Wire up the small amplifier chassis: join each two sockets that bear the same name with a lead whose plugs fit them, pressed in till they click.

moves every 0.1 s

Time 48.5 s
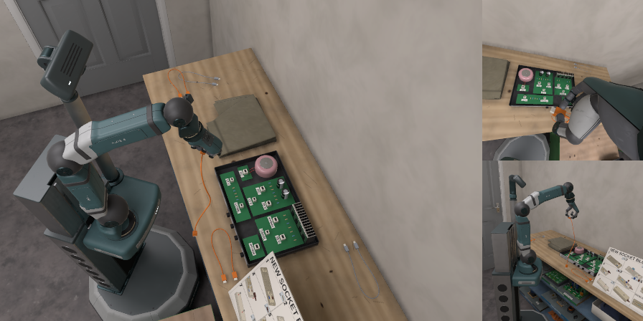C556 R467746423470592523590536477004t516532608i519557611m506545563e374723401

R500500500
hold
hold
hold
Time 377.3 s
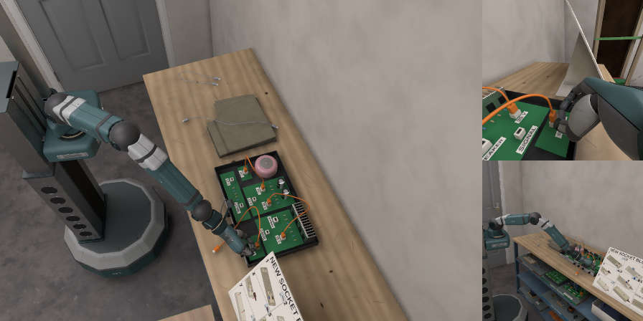C556 R507836382568572514527493404000t517538606i519555608m506544574e403748439

Rt500501500
Rt500503500
R499499500t500504500
R496496499t500500499i500499499
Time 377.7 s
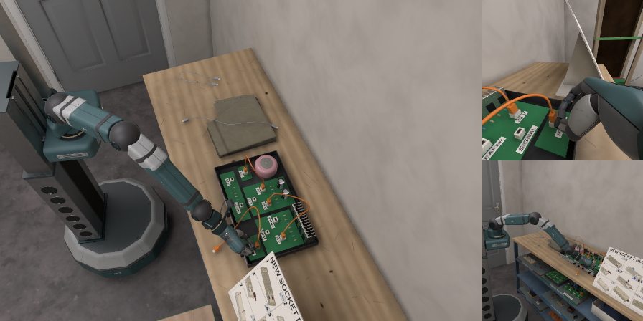C556 R507836382568572514527493404000t517540607i519552609m506544574e403748439

R491492498500501500500t500501498i500497498m500500498
R483485497500502500500t501502498m500500497
R476477496500503500500t501502499m500500497
R468470494500503500500m500500497
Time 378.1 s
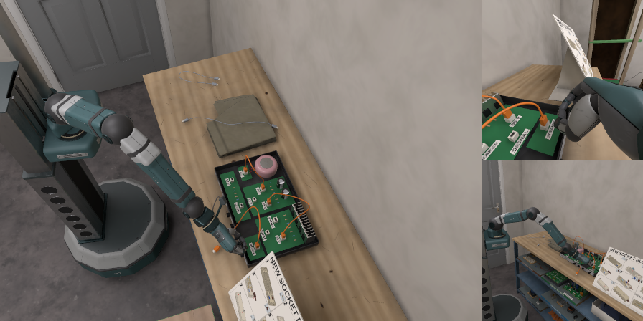C556 R498828380569572512524492403000t518540606i519551608m507544572e400739439

R464467493500504500500m500500497
R466469494500504500500
R471473495500503500500m500500498
R480481496500502501500
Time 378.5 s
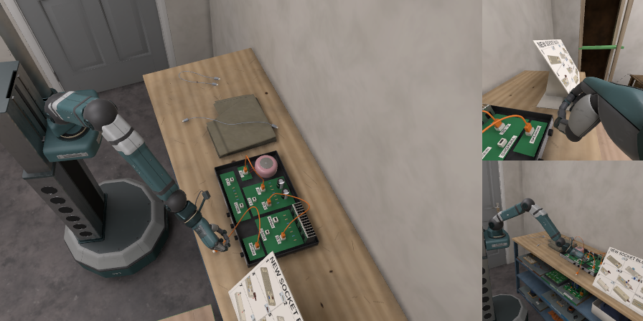C556 R484816377570571507519492402000t518540606i519551608m507544569e391723440

R488489498
R495496499
hold
R500500500501500500500
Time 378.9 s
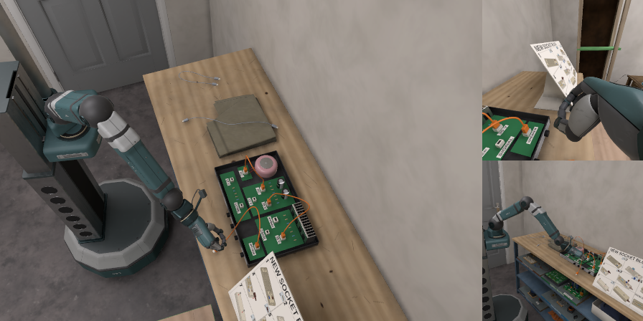C556 R482814377569572507518492402000t518540606i519551608m507544568e389719441

hold
R500500500500500500500
Rt500501499i500499499
R499503500499499501500t500497500i500504500m500500501
R497506501497497503500t500490502i499512501m500499503
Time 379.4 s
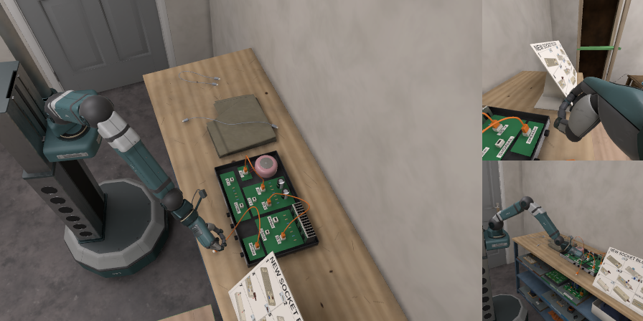C556 R482814377569572507519492402000t517539606i519552607m507544568e389720440

R494510503494495506500t500487500i498517500m500500505
R492515505491492509500t500488501i498515500m499500505
R490520506488489512500
R489523507487487514500t499497500i499503500
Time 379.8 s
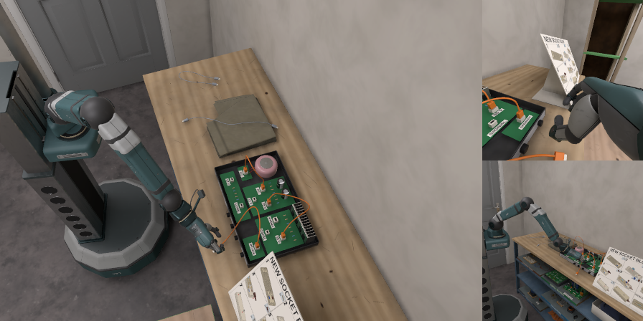C556 R479821379558581504531483407016t518526607i517569608m506544574e390721440

R488525508487486515500
R488525508487486515500i500499500
R490522507488488513500
R492517506490490510500
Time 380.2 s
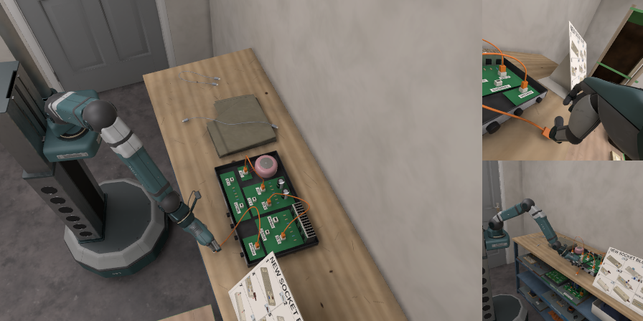C556 R473832381539592497553475419017t517525606i517569608m506544574e391723439

R494512505493493507500
R496508503496495505500
hold
hold
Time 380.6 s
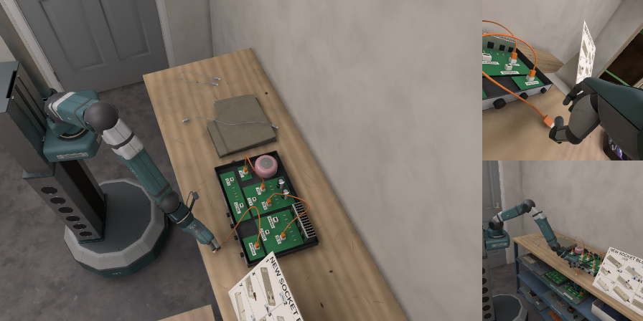C556 R471836383532594493562474426017t517525606i517569608m506544574e391724439

hold
R502504500
R505510500499499500500
R508518499
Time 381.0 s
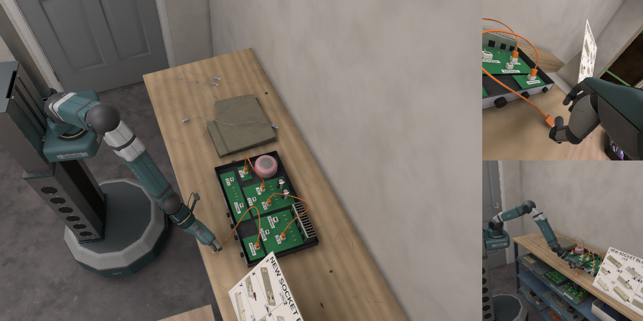C556 R472838383532594493562473426017t517525606i517569608m506544574e392726438

R508523499498498500500
R506522499
R503517500
R501513501
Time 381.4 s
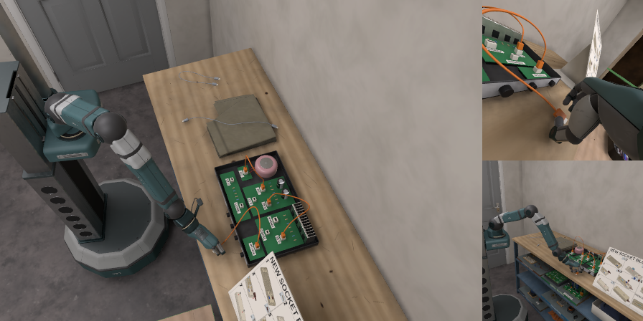C556 R474846382532594492563472428017t517525606i517569608m506544574e396734436

R500510500
R500506500
hold
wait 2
Rt501505500i501495500
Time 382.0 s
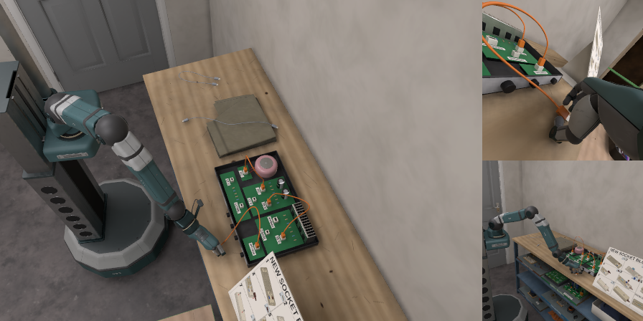C556 R474849382532594492563472428017t517525606i517569608m506544574e396736436

hold
Ri501495500
Ri500495500
hold
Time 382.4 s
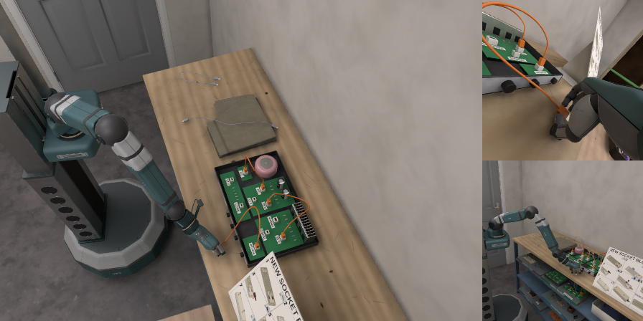C556 R474849382532594492563472428010t517529607i518564608m506544574e396736436

Rt500498500i500499500
Rt500501499i501497499m500500499
Rt500504499i501495498m501500497
Rt500506498i501493497
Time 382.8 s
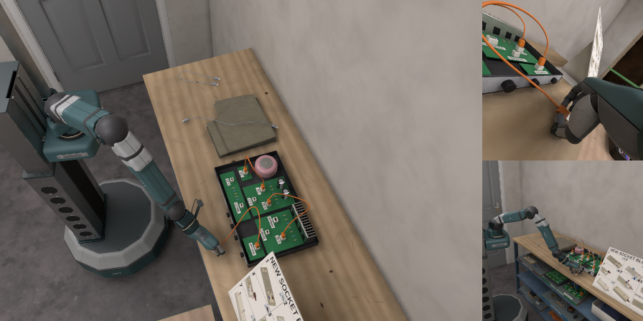C556 R474849382532594492563472428007t518530606i519560607m506544573e397736436

Rm500500497
Rt501506498i501494497m500500497
Rm500500497
R500500500500499501500i501493497m500500497
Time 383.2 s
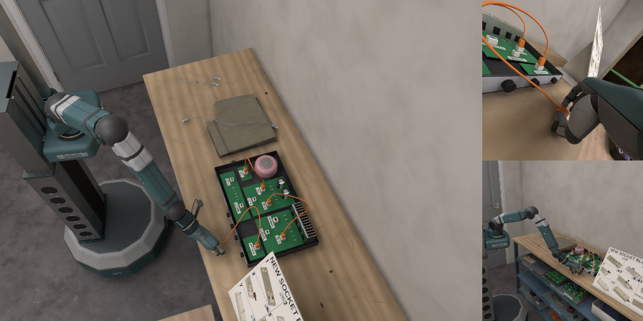C556 R474849382532594492563472428004t518533606i518560608m506544569e397736436

R500500500499498503500t500504499i501494498m500500497
R501500500499496506500t500502499i501495498m500500497
R501501500498493510500t500501499i501496498m500500497
R501502500498492512500i500497498m500501498
